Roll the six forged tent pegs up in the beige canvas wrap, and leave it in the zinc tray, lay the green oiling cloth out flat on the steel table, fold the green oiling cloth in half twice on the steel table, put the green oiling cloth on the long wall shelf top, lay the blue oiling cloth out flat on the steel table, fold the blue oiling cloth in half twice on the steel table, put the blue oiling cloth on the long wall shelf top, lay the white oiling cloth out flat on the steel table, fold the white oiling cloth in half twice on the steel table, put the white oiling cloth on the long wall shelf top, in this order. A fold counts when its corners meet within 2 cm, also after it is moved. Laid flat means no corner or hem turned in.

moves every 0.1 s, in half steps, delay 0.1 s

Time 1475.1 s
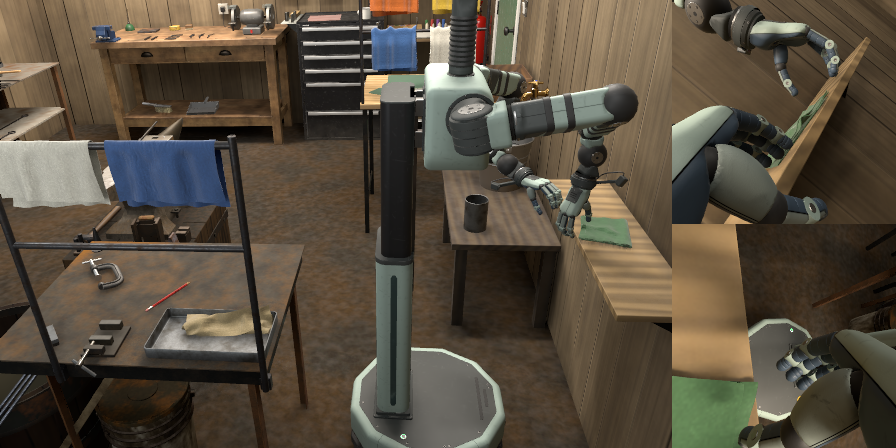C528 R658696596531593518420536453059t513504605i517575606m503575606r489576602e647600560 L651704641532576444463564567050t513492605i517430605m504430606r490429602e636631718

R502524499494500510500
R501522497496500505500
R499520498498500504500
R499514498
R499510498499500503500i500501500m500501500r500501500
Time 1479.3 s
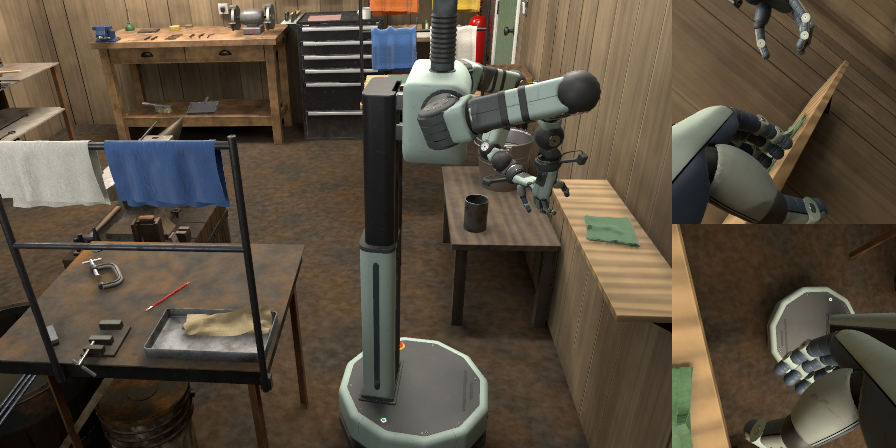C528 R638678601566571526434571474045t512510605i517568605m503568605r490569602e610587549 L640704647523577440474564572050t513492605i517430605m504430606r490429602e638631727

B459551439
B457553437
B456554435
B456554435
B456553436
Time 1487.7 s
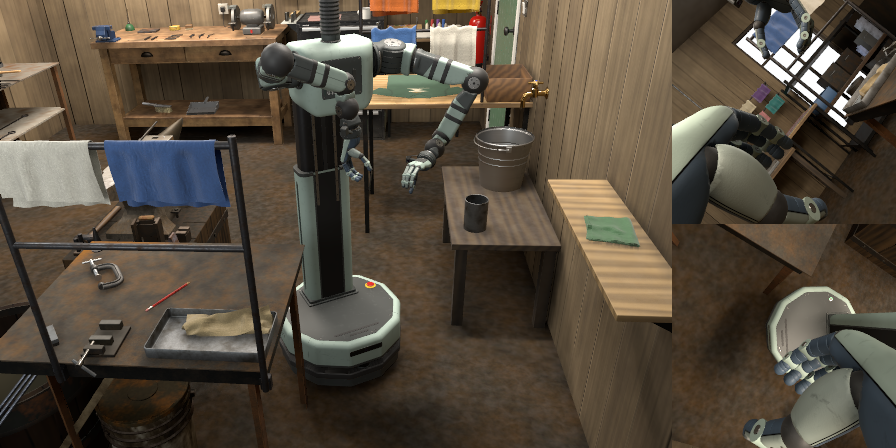C528 R514678657561571464438571535045t512511605i517568605m503568605r490569602e454588642 L551704684467576444539565565050t513492605i517430605m504430606r490429602e609631733

B480465477
B473456472
B468450467
B466448465
B467449466
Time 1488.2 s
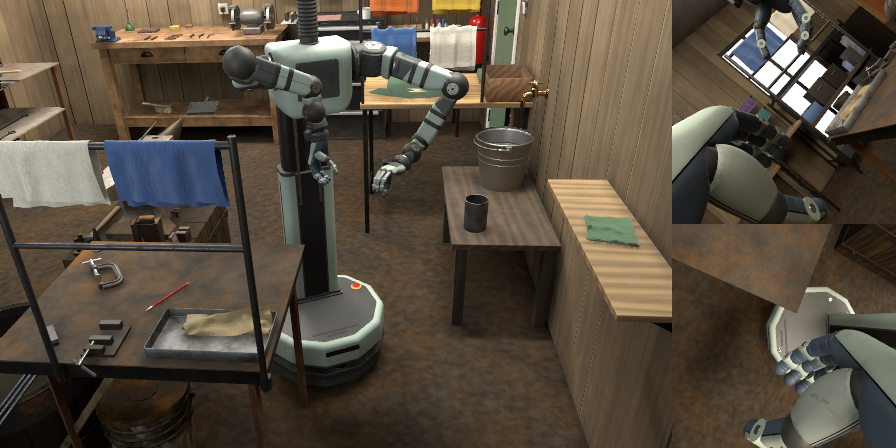C528 R478677658558571459442571541045t512511605i517568605m503568605r490569602e416587650 L518703681462577448546564561050t513492605i517430605m504430606r490429602e580632725

B470453468
B475459472
B481469479
B488480487
B495491494
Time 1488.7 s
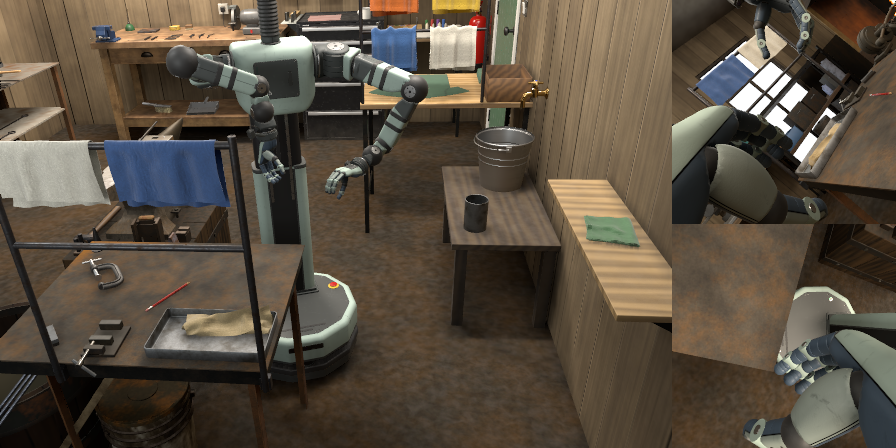C528 R445678662553571454447571546045t512511605i517568605m503568605r490569602e388588660 L487703682457577452552564557050t513492605i517430605m504430606r490429602e557631720

B503493497
B511486495
B518474491
B524463486
B528455483
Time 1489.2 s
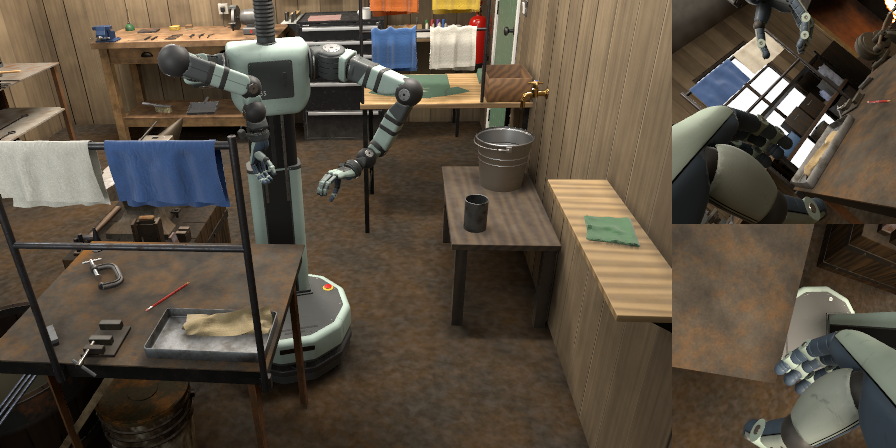C528 R439678658551571452447570547045t512511605i517568605m503568605r490569602e378588657 L481704677455576453552565555050t513492605i517430605m504430606r490429602e549631713

B532449481
B534446481
B534445480
B533448481
B531452482
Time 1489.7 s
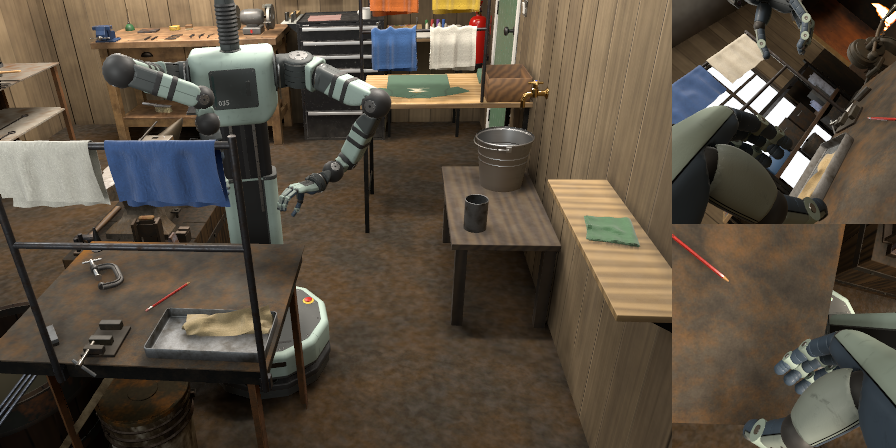C528 R407678636549571449451571551045t512511605i517568605m503568605r490569602e348588639 L450704651453577456557564552050t513492605i517430605m504430606r490429602e522631683

B527458484
B522465487
B516475491
B509486495
hold
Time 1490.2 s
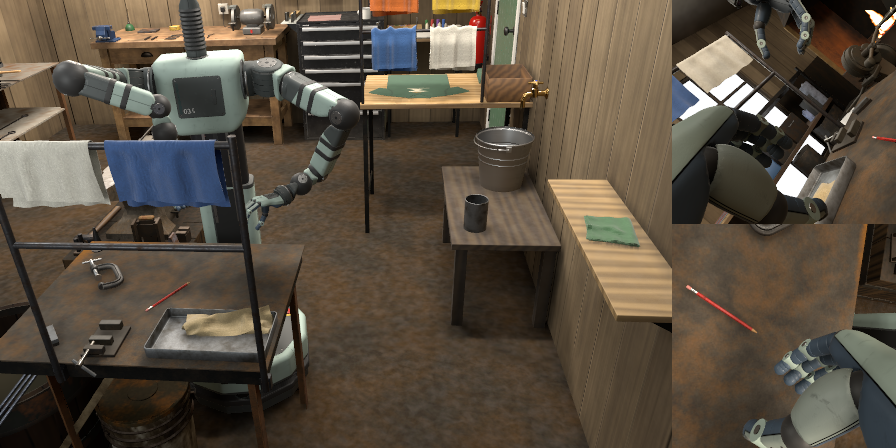C528 R380678619546571446454571554045t512511605i517568605m503568605r490569602e323587626 L424704632451577459560564548050t513492605i517430605m504430606r490429602e499631661

hold
hold
hold
hold
hold
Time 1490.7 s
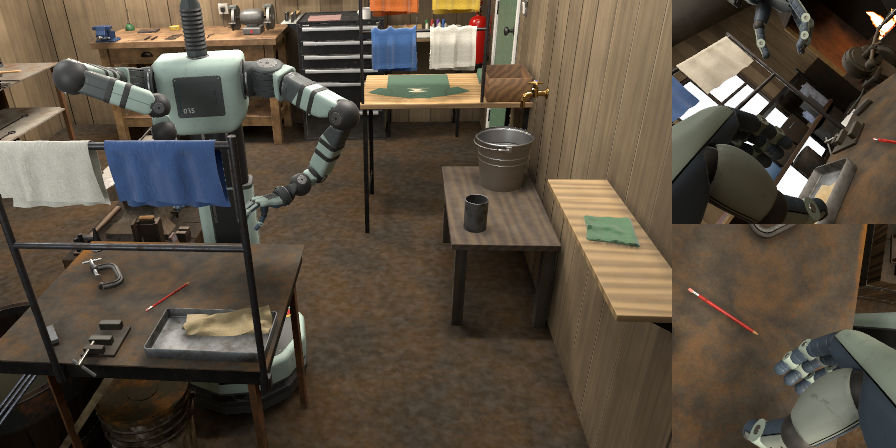C528 R382678620545571446454571554045t512511605i517568605m503568605r490569602e323588626 L426704633450576459559565548050t513492605i517430605m504430606r490429602e499631661

hold
hold
hold
hold
R500500500498498497500 L499498498503498501500r500501500
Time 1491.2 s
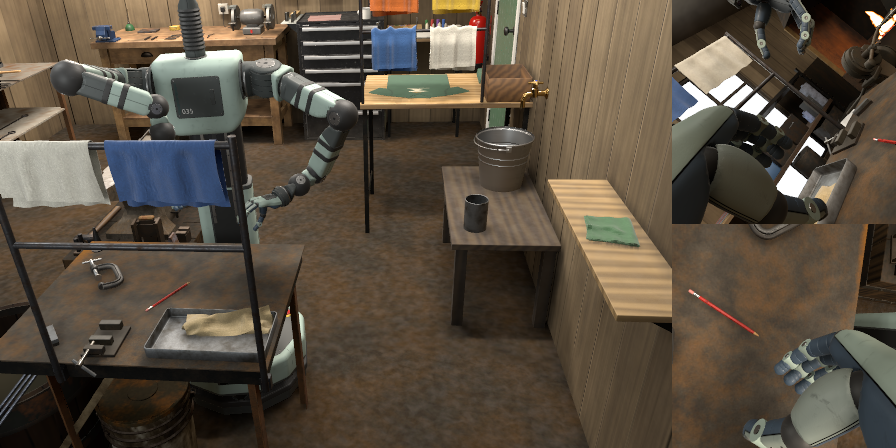C528 R381678620545571446454571554045t512511605i517568605m503568605r490569602e323588626 L425704633450576459559564548050t513492605i517430605m504430606r490429602e499631660

R501500497497496495500r500499500 L498496492505496504500t500499500i500501500m500501500r500502500
R503498494494492490500t500505500i500497500m500499500 L500494484510492510500t500497500i500502500
R508496491489490485500t500501500i500499500r500499500 L502494478515488514500t500490499i500506499m500503499r500503500
R513496486486486480500t500504500i500497500m500498500 L505490472519486517500t500498500i500502500m500502500
R513494483485484478500t500500499i500499500r500498500 L505488468522484519500t500495500i500503500m500503500r500503500
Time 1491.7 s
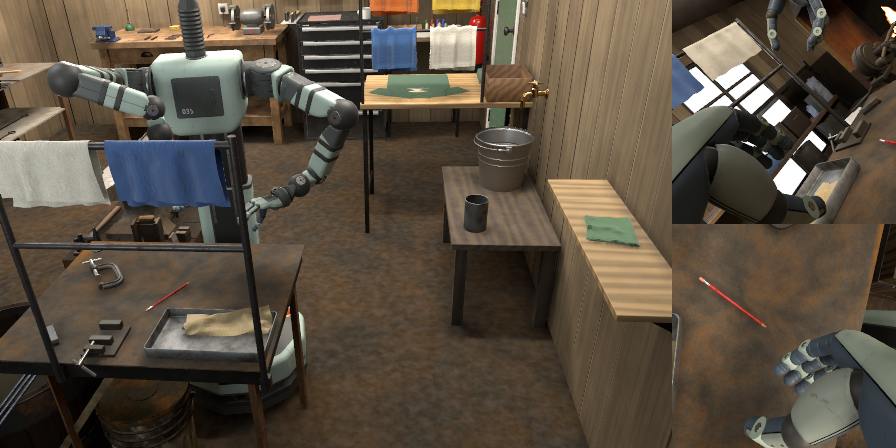C528 R383677618555563445457577546042t513513605i517567605m503568605r490568602e317590627 L426703629447576463550564558042t513486604i517434605m504432605r490431602e499631661

R511492480484482477500t500500499 L504484463525482520500t500489498i500507499m500506499
R511490478484482477500t500499500m500499500 L505484460523480521500t500501500i501500500m499500500
R510488476481486479500 L505482460522482522500i501498500m499500500
R510486476479490480500 L505482460520482523500
R509484474478490482500 L506480458518480524500
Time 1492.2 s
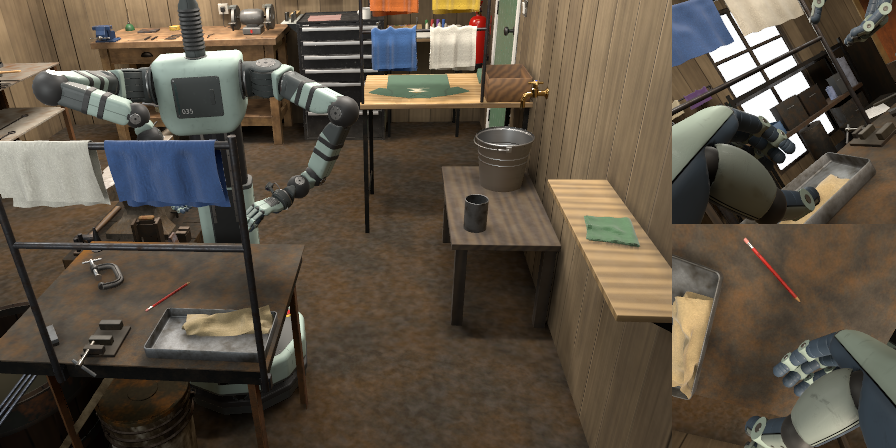C528 R387675612572544447467590530041t513513604i517566605m503566605r490566603e307595628 L427699619438572469530558576038t513485604i518435605m503434605r490434602e500628660

R508480473479492484500 L506480458519480526500t500501500
R507478471478492482500 L507478455519482526500
R506478469477492483500 L505478456518482524500
R505478468476494486500 L504476459518482524500
R505476468477498488500 L504474459518482527500
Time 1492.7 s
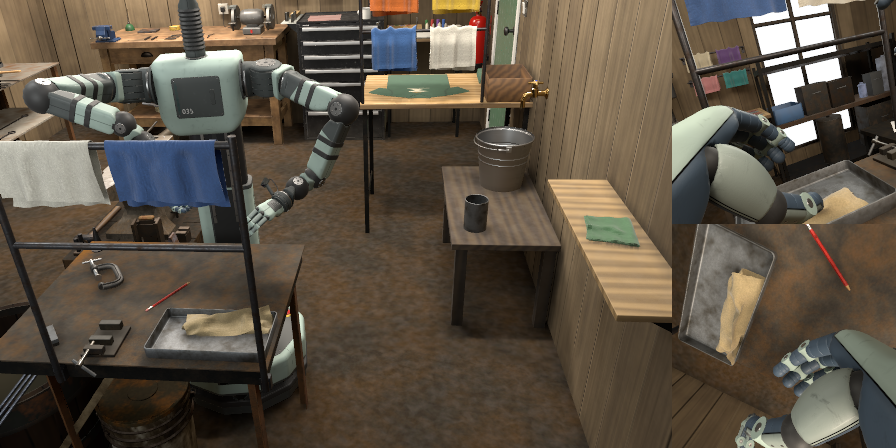C528 R390669604581522446480598509041t513513604i517566605m503566605r490566603e298601632 L428694607428562470503547588041t513487604i518434605m503434605r490434602e500626659

R504474470477500488500 L504474459516482528500
R504474470475500489500 L504472459513480527500
R505474468475502489500 L502470460513480527500
R503474469476502490500 L501470461514482529500
R503474469476502490500 L501468461512482530500
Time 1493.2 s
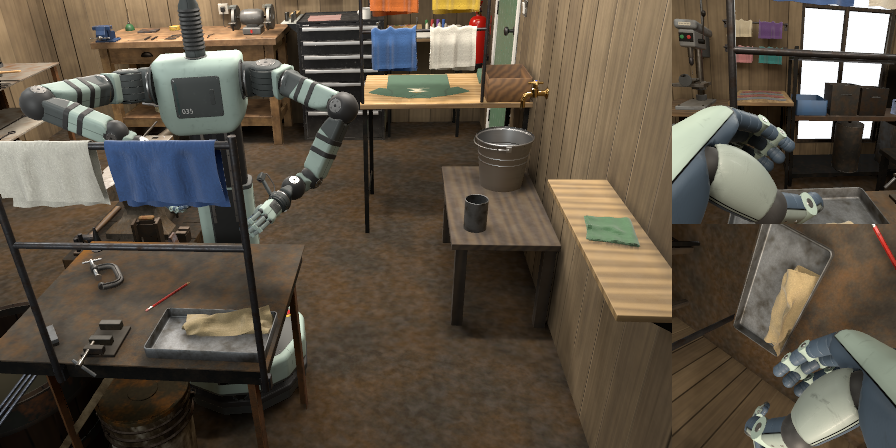C528 R391661594583499444491598485041t513513604i517566605m503566605r490566603e293607634 L429685594419546464475529593041t513487604i518434605m503434605r490434602e499625658

R503474469475504493500 L502468462512482530500
R501474469476506495500e499524498 L500468463511484528500
R502474471477508497500 L500466463510484529500
R502474471479510496500 L499466466509482532500
R504474470477510497500 L499466466509482532500
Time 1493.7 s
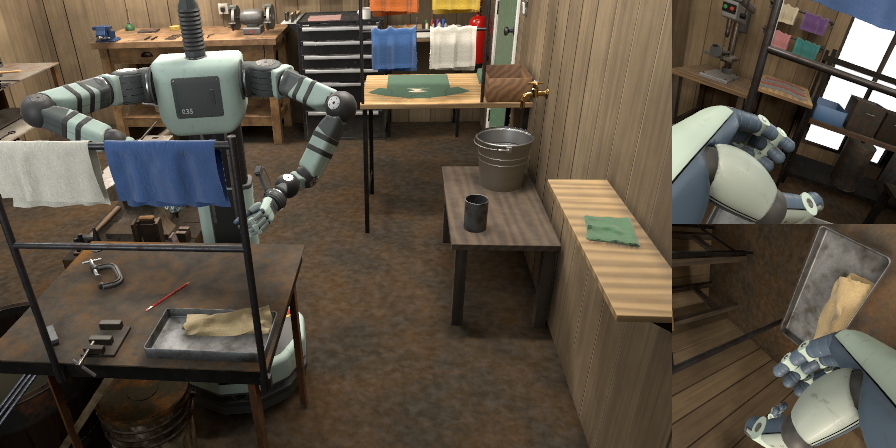C528 R391655586580485442493594466041t513513604i517566605m503566605r490566603e292611634 L429677584415529457458511590041t513487604i518434605m503434605r490434602e498624656

R502478471477510497500 L498466469508484530500
R503478473477510497500 L498464469508484530500
R503478473480512497500 L498464469507484533500
R501478474482514501500 L498464471505484534500
R502480476482514501500 L499464473504484532500
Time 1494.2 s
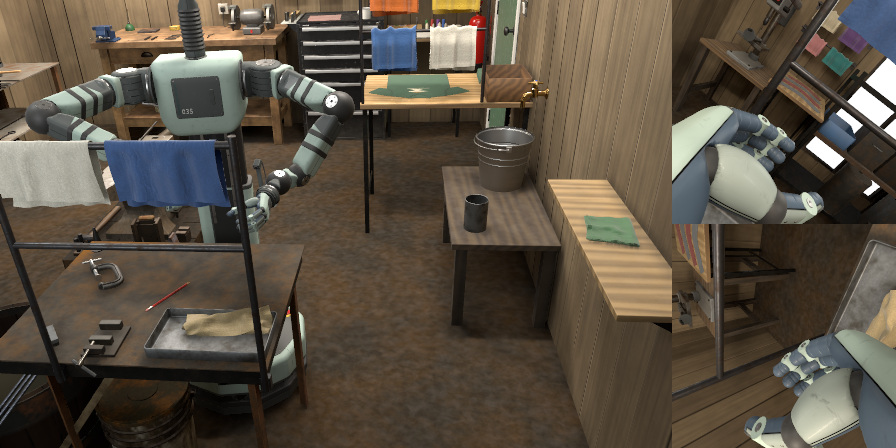C528 R392648577574471439491586449041t513513604i517566605m503566605r490566603e296615632 L429667575417507445444489582041t513487604i518434605m503434605r490434602e496623654

R503480477482514501500 L499464473504484532500
R503482477483516503500 L497462474503486533500
R503482477485516502500 L495464475503486533500e492508493
R502484478485516502500 L496464477504484532500
R500486479483516503500 L497462479503484533500
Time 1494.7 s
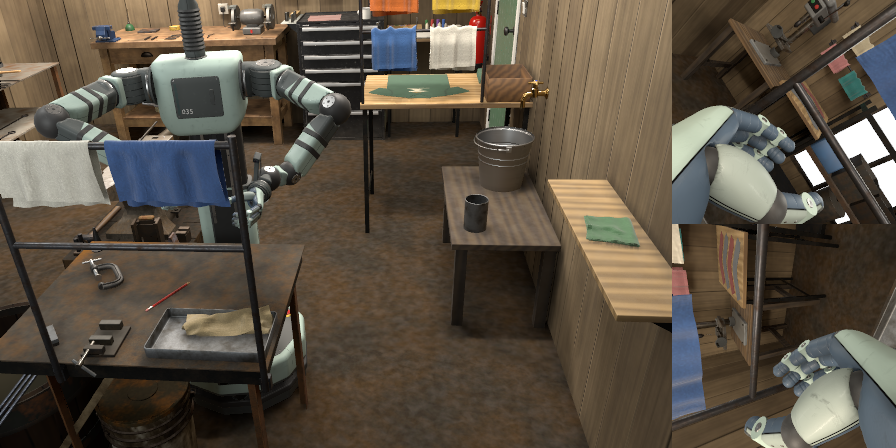C528 R393643569565462434481576438041t513513604i517566605m503566605r490566603e305617627 L429656566428484433440465573041t513487604i518434605m503434605r490434602e493625651

R499488482486516503500 L498460480501486534500
R500488484489518504500 L499464482501488534500
R500490484491520505500 L497464483498488533500
R501492486491520505500 L497466483498488533500
R499492487491520505500 L497466486499488535500
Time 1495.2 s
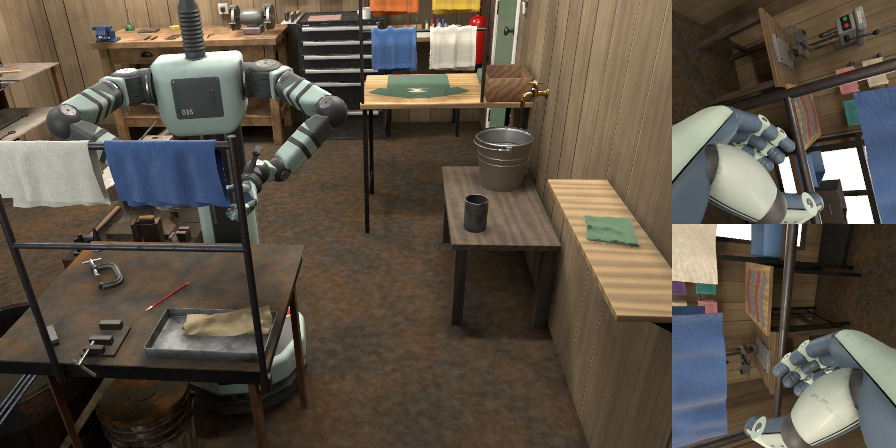C528 R393640564556458429469569434041t513513604i517566605m503566605r490566603e314616624 L429647560443466425445448566041t513487604i518434605m503434605r490434602e491625649

R499492487491518505500 L498464488498488533500
R499494489493516504500 L497468490498488529500
R499496494495514503500 L498472492499490526500
R498498497495510503500 L499480494499494519500
R497498499497506502500 L497488499500496512500
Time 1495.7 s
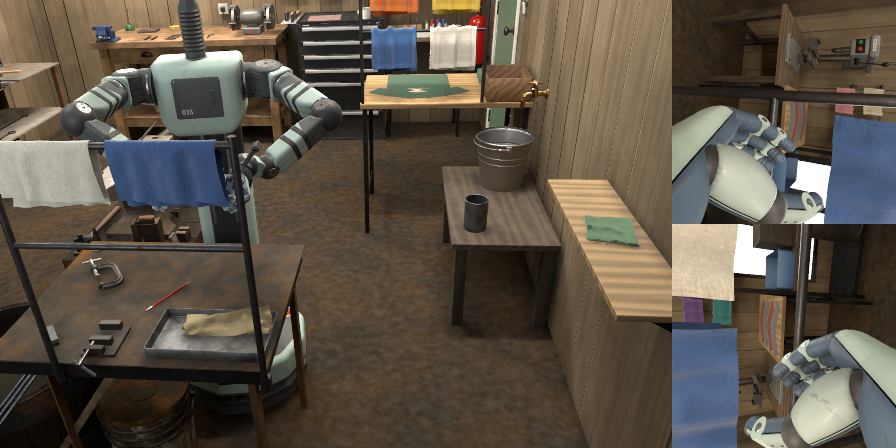C528 R393638560546455424455562436041t513513604i517566605m503566605r490566603e326614621 L430638556464451421457433561041t513487604i518434605m503434605r490434602e487626646

R499498503 L498494501
R498498504500502500500
hold
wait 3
R500500504
hold
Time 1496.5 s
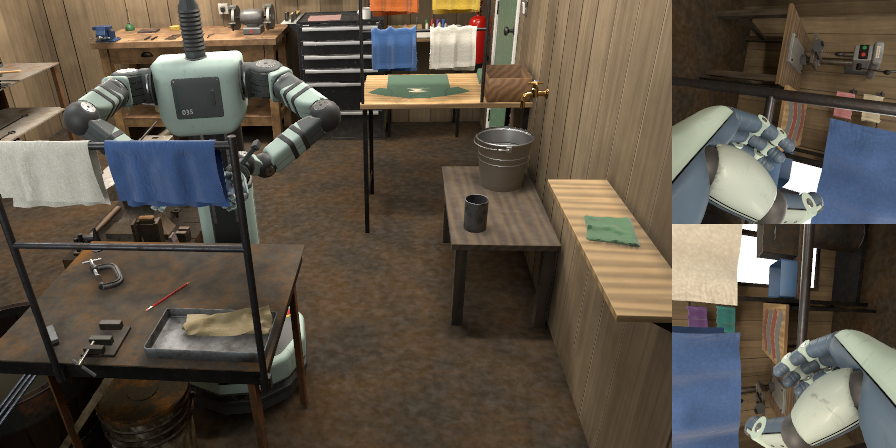C528 R392638559544454423453561436041t513513604i517566605m503566605r490566603e326613621 L430637555467450420458432560041t513487604i518434605m503434605r490434602e487626646

hold
hold
R498498497 L498498497
R498498488 L499498487
R497498470 L501500469
R495498455 L503500457
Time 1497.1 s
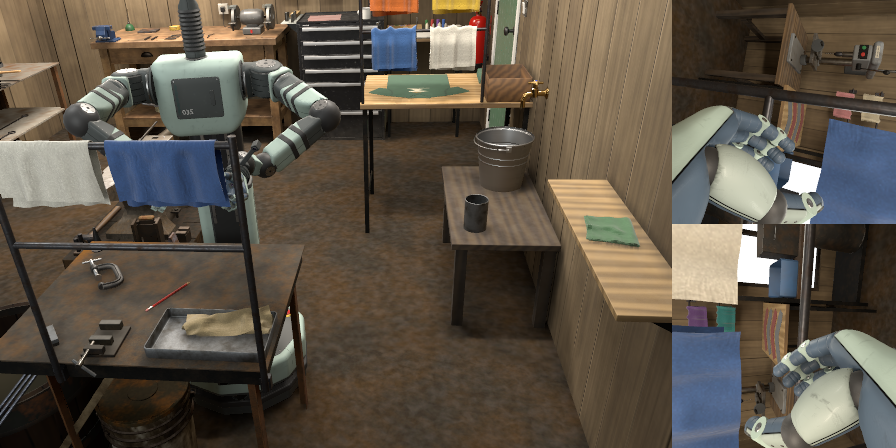C528 R393638557544454423453561436041t513513604i517566605m503566605r490566603e325617622 L430637553467449420458432560041t513487604i518434605m503434605r490434602e486626645

R495498446 L501498449
R495496443 L501496444
R495496447 L498496448
R494494453 L498498455
R495494459 L495496459
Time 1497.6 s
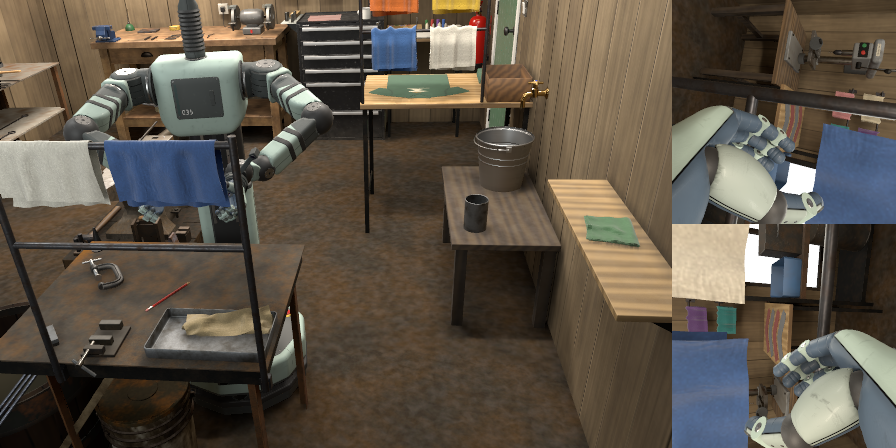C528 R392638543544454423453561437041t513513604i517566605m503566605r490566603e323624623 L430637540467449420458432560041t513487604i518434605m503434605r490434602e481627641

R494494462 L494494462
R496494465 L496492465
R497494470 L497492470
R496492477 L496492477
R497490486 L497490486
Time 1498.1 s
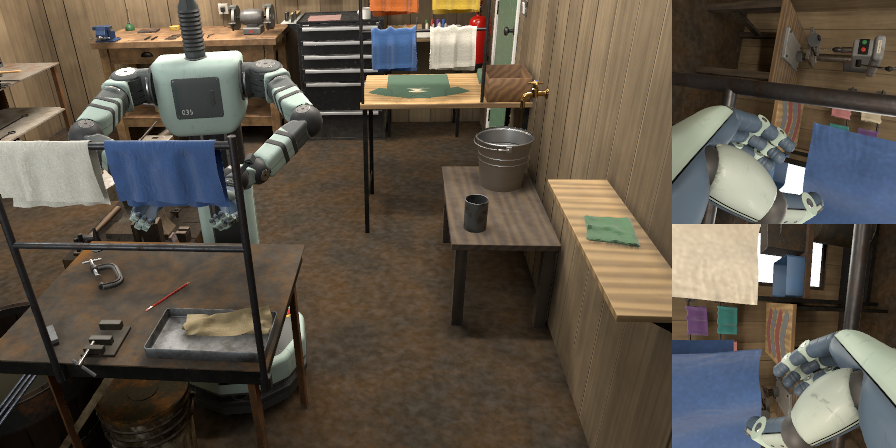C528 R391637532544454423453561437041t513513604i517566605m503566605r490566603e326627623 L429636529467449420458432560041t513487604i518434605m503434605r490434602e473627637

R497488495 L499488494
R499484503 L498484501
R500480504 L498482505
R499482507 L499482507
R499486510 L501484511
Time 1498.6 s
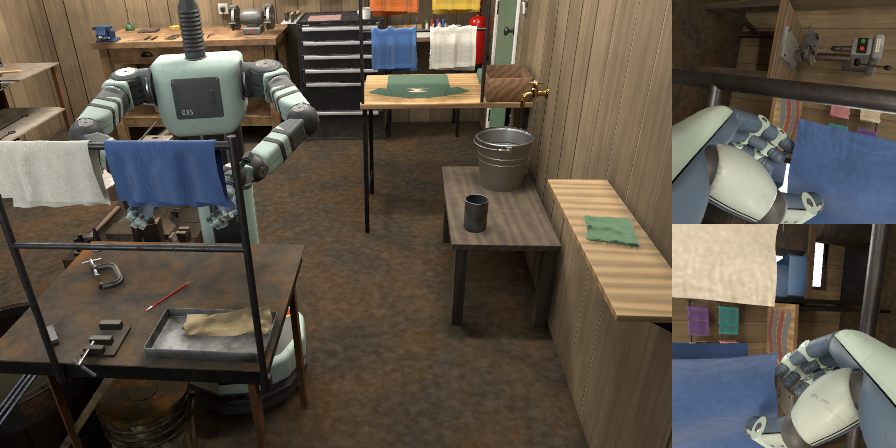C528 R390633530544454423453561437041t513513604i517566605m503566605r490566603e326625622 L429632527467449420458432560041t513487604i518434605m503434605r490434602e472625636

R499488514 L502488515
R501490522 L501490522
R501490527t500502500i500498500m500498500r500499500 L501492527t500498500i500501500m500501500r500502500
R499492523t500505500i500497500r500495500 L502492524t500496500i500502500r500505500
R499492519t500501500i500498500r500498500 L499492519t500489499i499505500m501503500r500506500
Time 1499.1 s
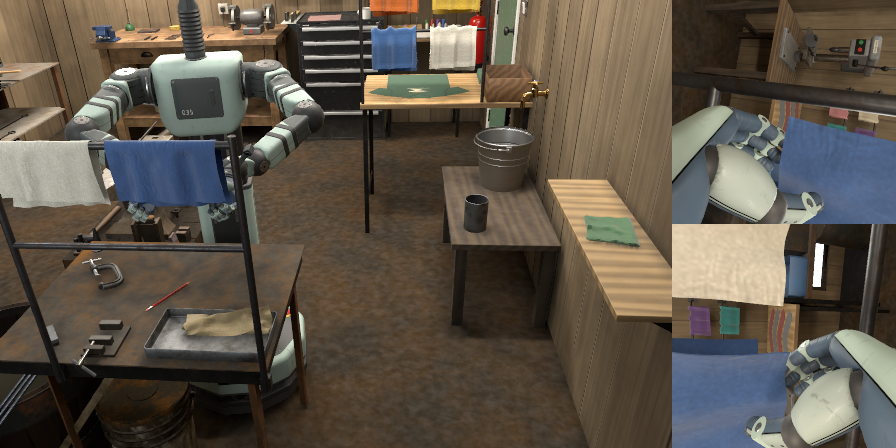C528 R391631535544454423453561437039t513514604i517565605m503565605r490565603e323623623 L430630531467450420458432560039t513486604i518435605m503435605r490435602e477624638

R499492514t500501500r500497500 L501492513t500498500i500502500r500502500
R497490511t500508499i500495499m500497499r500495500 L501490511t500497500i500501500r500502500
R497490506t500501500i500498500m500499500r500498500 L502490508t501490498i500506499m500504499r500504500
R497492506t500501500r500499500 L502492508t500501500i500502500m500502500r500501500
Rt501510498i500494499m500497500r500497500 Lt500495499i500503500m500502500r500502500
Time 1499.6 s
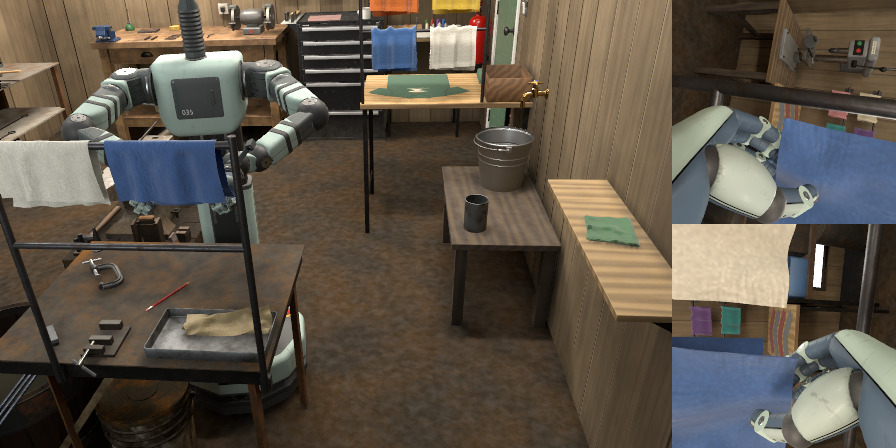C528 R391629537544454423453561437030t513519604i517561605m503562605r490560603e322623623 L430628534467450420458432560028t513478604i518439605m504438605r490440602e479623639

Rt500500501i500499500m500499500r500501500 L499496503t499506501i500499501r500498500
Rt500502500i500498500m500499500r500500499
R499496503t499496500i500502500m500499500r500501500 Lt500504501r500499500
Rt500498500
R498496504 L500496504
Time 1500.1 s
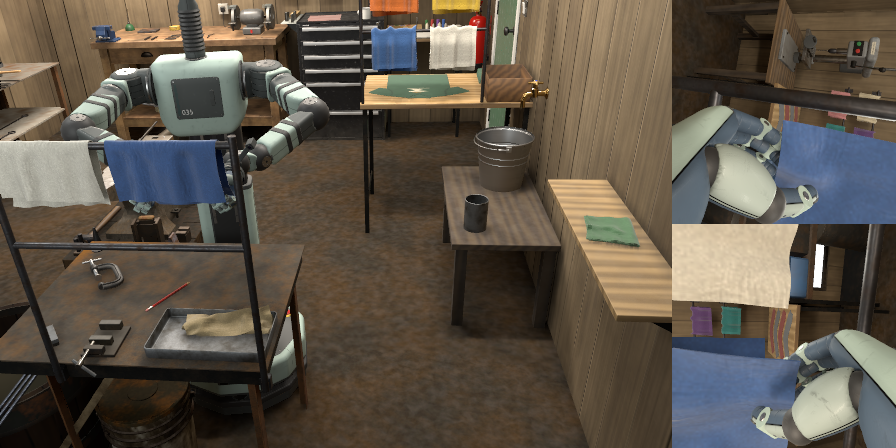C528 R391629537544454423453561437026t513521604i517559605m503561605r490560602e322622623 L430628534467450420458432560029t512481604i518440605m504440605r490439602e479623640

hold
Rt500499500
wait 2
Rt500501500i500501500r500499500 Lt500499500i500501500m500501501r500501500
Rt500506499i500499500m500499500r500496500
R498500501t500501500i500500501r500498500 L498500501t500498500i500503500m500502500r500502500
Ri500499500 L500500500t500494499i500504499r500505500
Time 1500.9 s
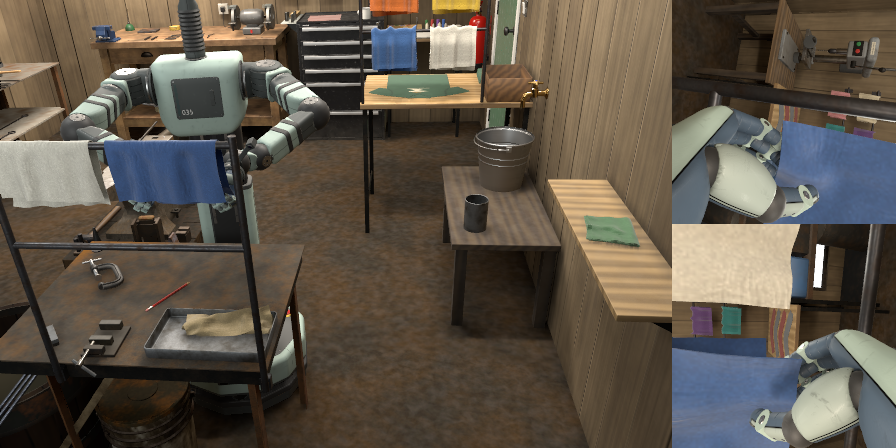C528 R390628537544454423453561437027t513521604i517560605m503560605r490558603e322622623 L431627534467450420458432560028t513481605i518441605m504441606r490440602e479622640

R496502500t501506499i500497500m500498500r500498500 L500502500t500498500i500502500m500502500r500501500
R496502500t500500501i500498500m500499500 L501502502t500498500i500501500m500501500r500503500
R496502500t500502500i500496500m500496500r500496500 L501502502t501492498i500505499m500503499r500505500
R497502499t500502500i500495500m500496500 L502502499t500499500i500501500m500502500r500501500
R497502499t500504500m500496500r500496500 L502502499t500498500i500503500m500504500r500503500
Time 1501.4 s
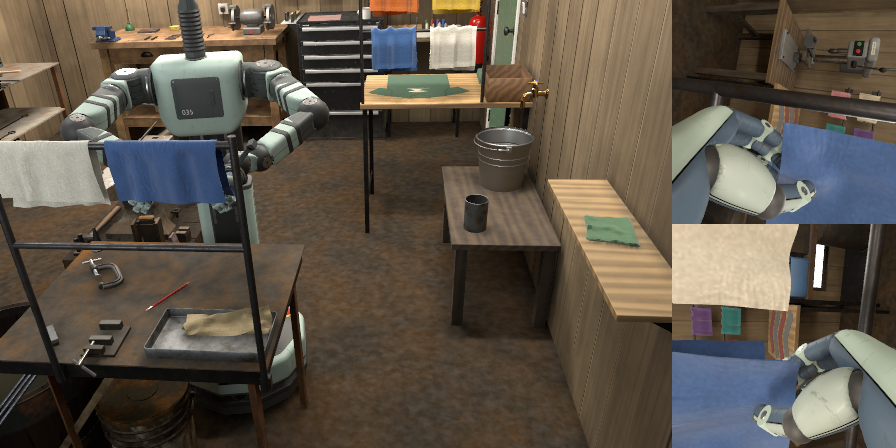C528 R390629536544454423453561437021t513523604i517556605m503556605r490554603e322623623 L431628533467449420458432560016t513474604i518446605m504444605r490446602e479623639

R496502500i500495500m500496500 L502502499t499499501i500503501m500504501r500503500
Rt500503500i500495500m500496500r500496500 Li500504500m500505500r500505500
R496500500t500504500m500495500 L501500502t500496500i500505500m500505500r500504500
R496500500t500504500i500495500m500495500r500494499 L501500502t500496500i500505500m500506500r500505500
Rt500504500i500495500m500495500r500494499 L503502501t500496500i500505500m500505500r500505500
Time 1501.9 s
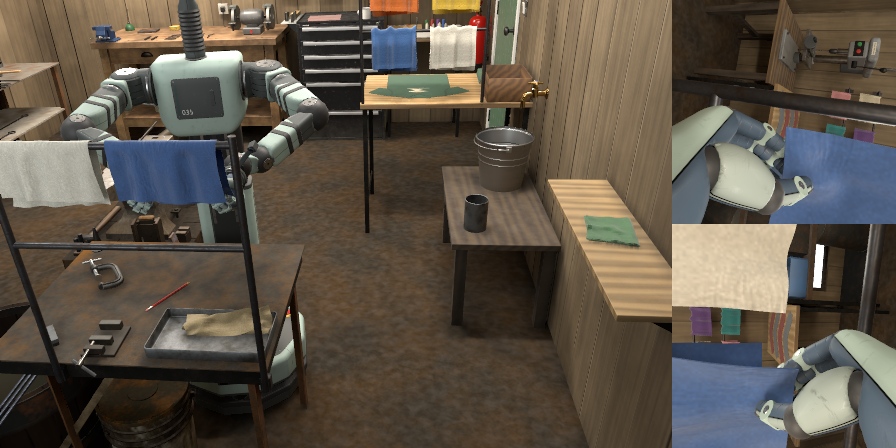C528 R389630536544454423453561437010t513528604i517549605m503551605r490549603e322623623 L432629532467449420458432560010t513472604i518450605m504450605r490450602e478623639

R498500501t500504500i500495500m500495500r500494500 Lt500496500i500506500m500505500r500505500
Rt500504500i500494500m500495500r500495500 Lt500496500i500506500m500506500r500505500
Rt500504500i500494499m500495500r500495500 Lt500495500i500506499m500505500r500505500
Rt500505500m500495500r500496500 Lt500495500i500506498m500506499r500505500
Rt500507499i500494498m500494499 Lt500493499
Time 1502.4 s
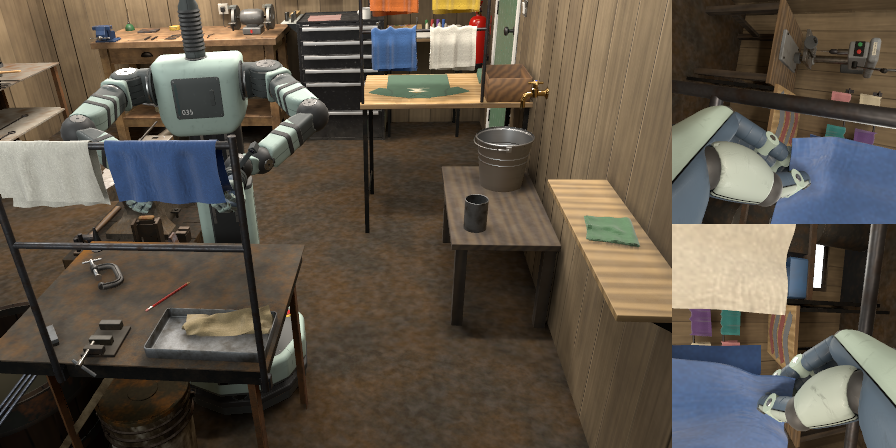C528 R389630535544454423453561437000t513531605i518543606m503543606r490540602e322623623 L432630532467450420458432560000t513468605i518457606m504458606r490459603e478623639

R498498504t500511496i500493497m500496498 L499498503t500490497i499507498
Rt502522491i499487494m501493496 Lt502480492i498513495m500506497
Rt503531485i497481491m501491495 Lt503470485i497519491m501509495
Rt503530484 Lt504468483i497519490m501510494
Rt502529485 Lt505469484
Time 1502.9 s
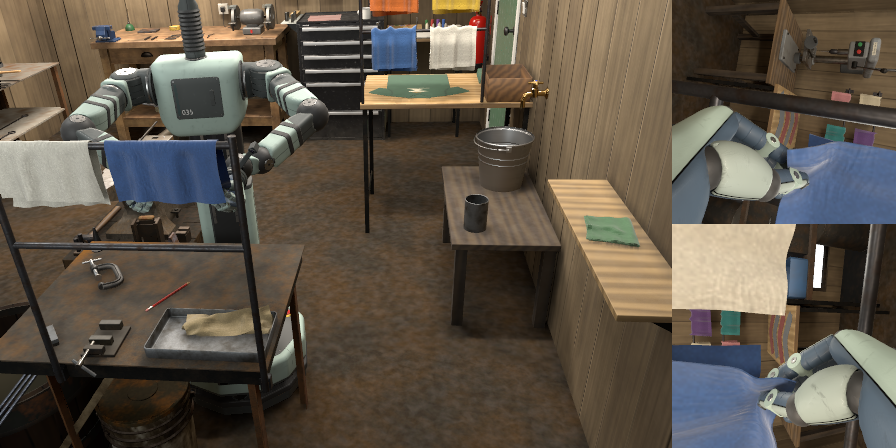C528 R389630535544454423453561437000t515535605i521542605m504540605r490539602e321623623 L432630532467450420458432560000t512466605i518459605m502460606r490461602e478623639

hold
Lt505471485
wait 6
L500496504
hold
hold
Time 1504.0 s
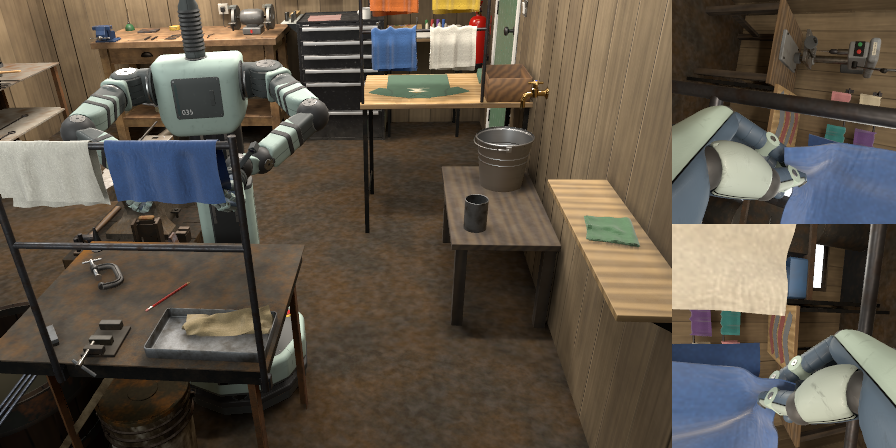C528 R389630535544454423453561437000t515535605i519542606m506540606r490539602e321623623 L432629532467450420458432560000t511464605i518459605m503460606r490461602e478623639

hold
R499498507 L498498508e497508499
R500496512502498499500 L499498514e503508505
R497494520504496500500 L499496523503502501500
R497494527504496500500 L500492532506504499500
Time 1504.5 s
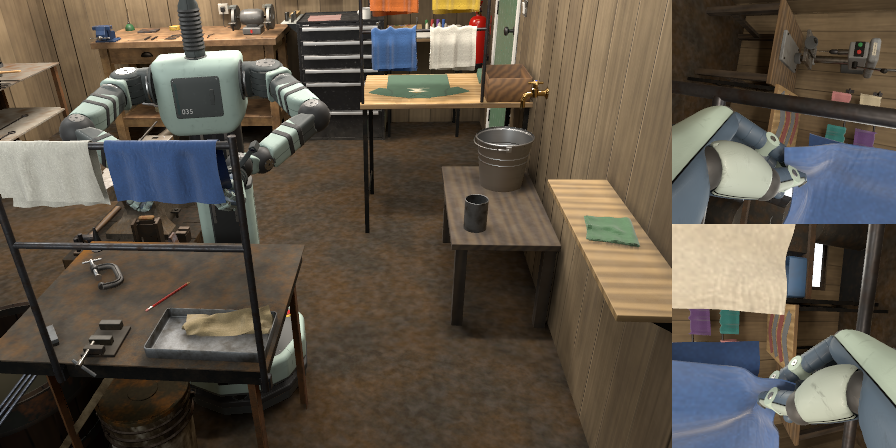C528 R389630537545455423454563437000t515535605i519542606m506540606r490539602e320622623 L432629534467450420459431560000t511464605i518459605m503460606r490461602e480624641

R496492534506494499500 L499490542508506498500
R496488537508494498500 L499490547506506499500
R495490540509494500500 L502490547506506499500
R497490539507494501500 L500490548508506498500
R496490537509494500500e475516509 L500490548508506498500
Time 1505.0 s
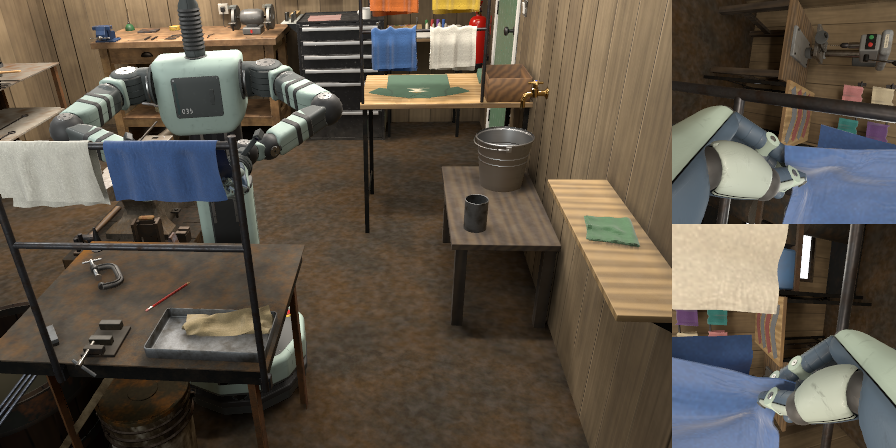C528 R388628546549460422458567439000t515535605i519542606m506540606r490538602e312622625 L432627546462456419460428557000t511464605i518459605m503460606r490461602e490621647

R497490539508492498500e475522512 L500490548508506498500
R497492539508492498500 L502490547508504498500
R497490539509494500500 L501490546508504498500
R497490539509494500500 L499492547508506498500
R497490539509492500500 L500492548508506498500
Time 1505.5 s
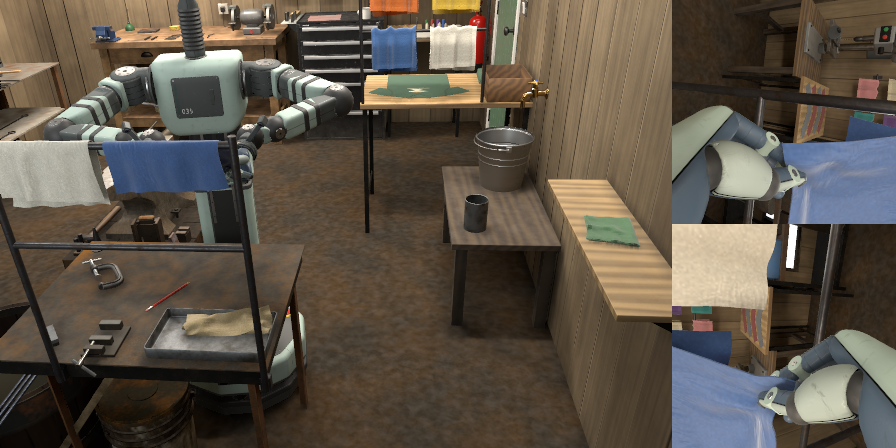C528 R388626556554466423462573442000t515535605i519542606m506540606r490538602e305628629 L433626558457463418462425553000t511464605i518459605m503461605r490461602e497618654

R496492537508492498500 L502492547508506498500
R497492536506494499500 L501490546508506498500
R499490535507494501500 L500492541508504498500
R498492529507494501500 L500492537506504499500
R496494521 L500494525504504500500
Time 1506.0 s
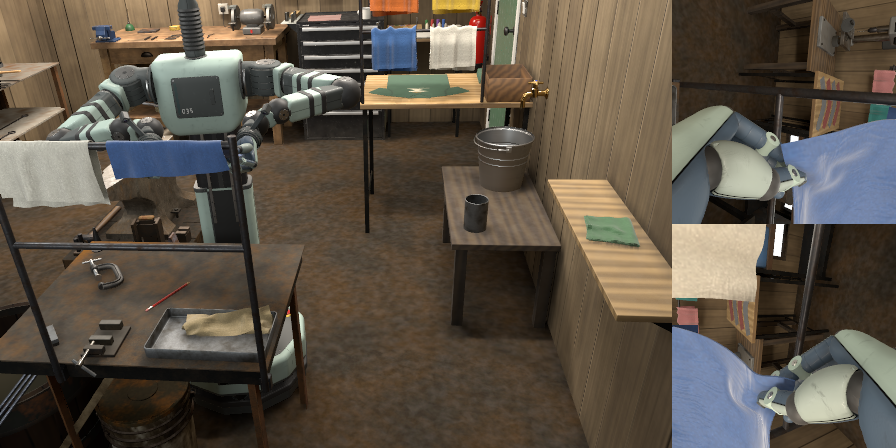C528 R388624564558471424466576445000t516535605i519542606m506540606r490538602e304635632 L433624568453469417462422550000t511464605i518459605m503461605r490461602e502615660

R496496514502498499500 L500496516
hold
R498498504
L499498503
hold
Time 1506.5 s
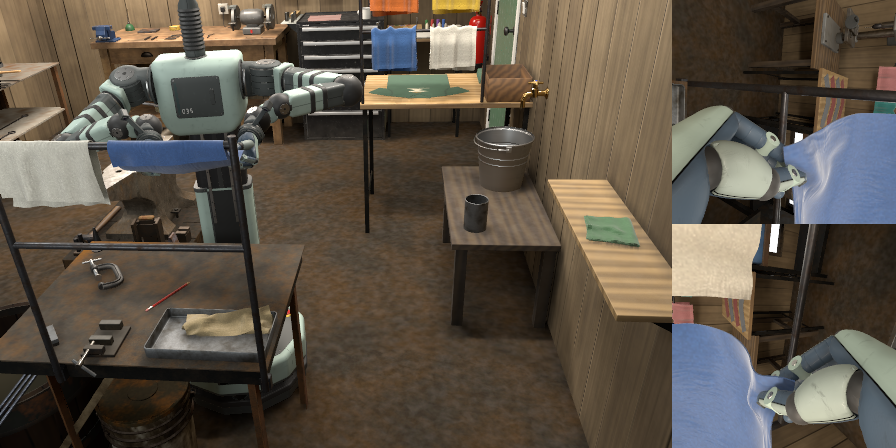C528 R387624566559472424467577446000t516535605i519542606m506540606r490538602e305639633 L433624571452471418463421549000t511464605i518459605m503461605r490461602e503613662

hold
hold
hold
hold
hold
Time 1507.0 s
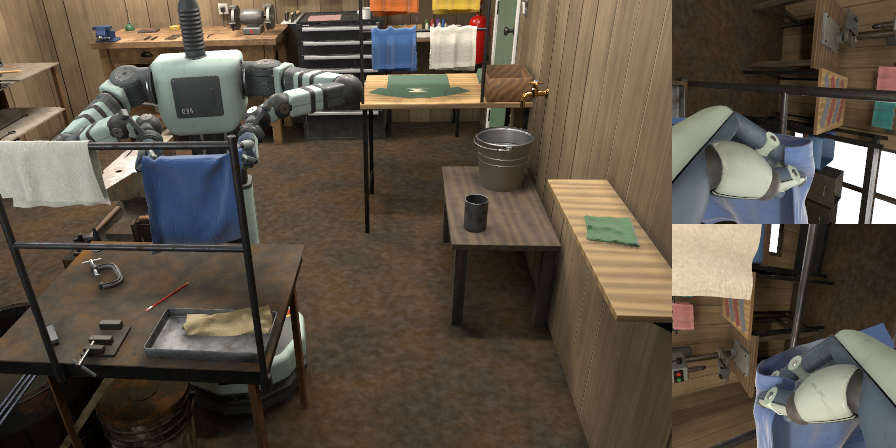C528 R387624566559472424467577446000t516535605i519543606m506540606r490538602e305639633 L433624571452471418463421550000t511464605i518459605m503461605r490461602e503613662

hold
hold
hold
hold
hold
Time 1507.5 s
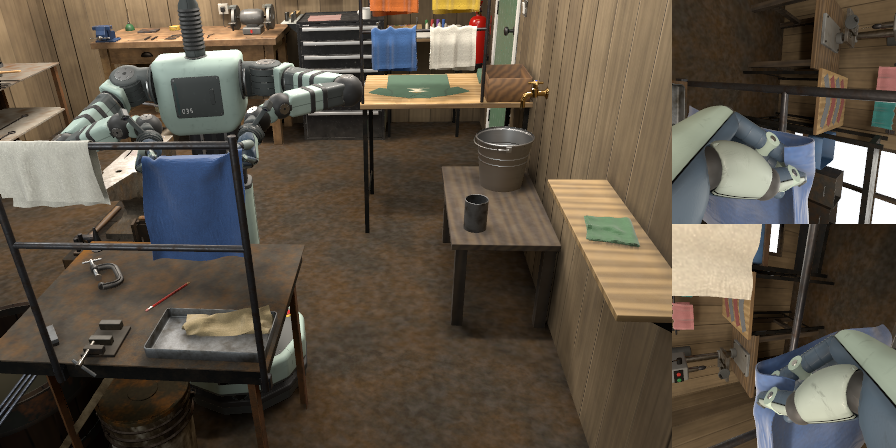C528 R387624566559472424467577446000t516535605i519543606m506540606r490538602e305639633 L433624571452471418463421550000t511464605i518459605m503461605r490461602e503613662

hold
hold
hold
hold
hold
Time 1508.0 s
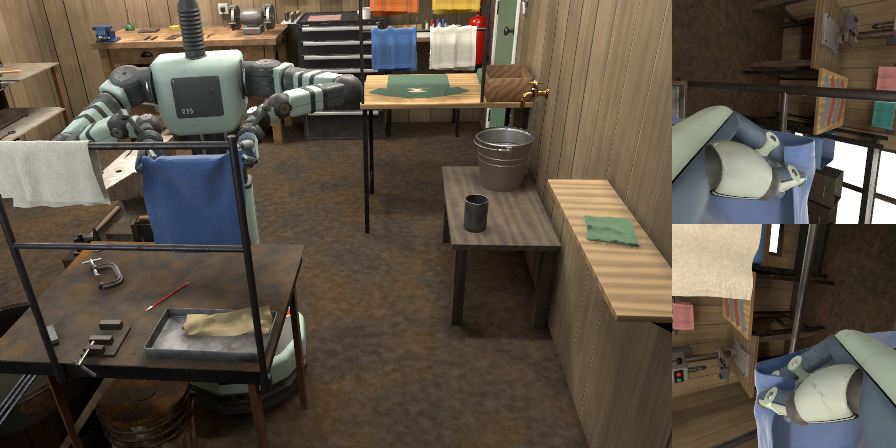C528 R387624566559472424467577446000t516535605i519543606m506540606r490538602e305639633 L433624571452471418463421550000t511464605i518459605m503461605r490461602e503613662

hold
hold
hold
hold
hold
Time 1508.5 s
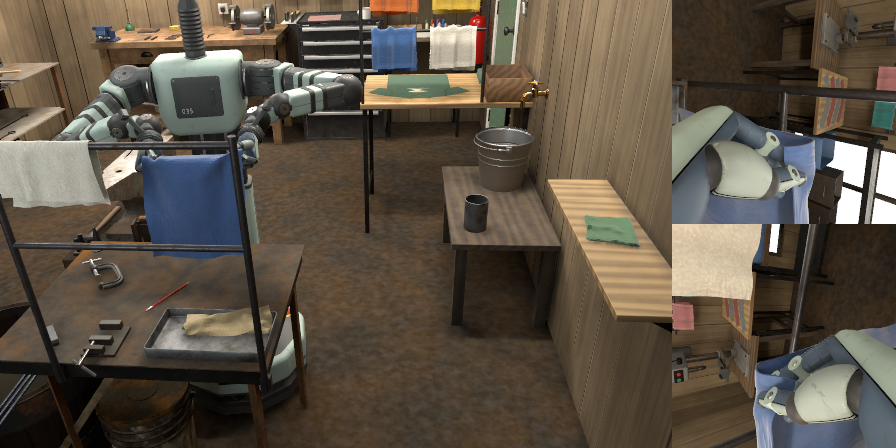C528 R387624566559472424467577446000t516535605i519543606m506540606r490538602e305639633 L433624571452471418463421550000t511464605i518459605m503461605r490461602e503613662

hold
hold
hold
hold
hold
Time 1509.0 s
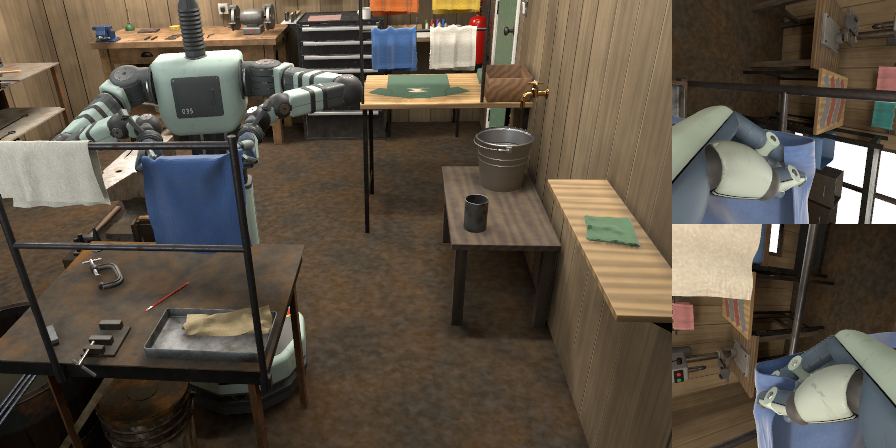C528 R387624566559472424467577446000t516535605i519543606m506540606r490538602e305639633 L433624571452471418463421550000t511464605i518459605m503461605r490461602e503613662

hold
hold
hold
hold
hold
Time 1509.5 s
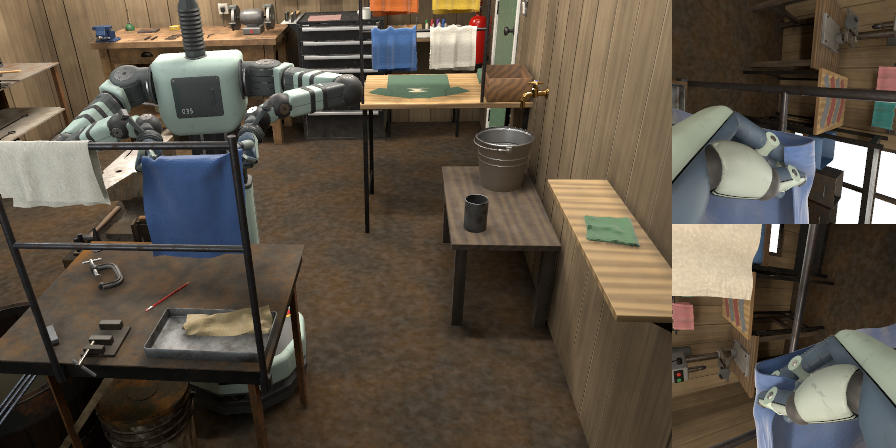C528 R387624566559472424467577446000t516535605i519543606m506540606r490538602e305639633 L433624571452471418463421550000t511464605i518459605m503461605r490461602e503613662

hold
hold
B496503498
B489511494
B480520490
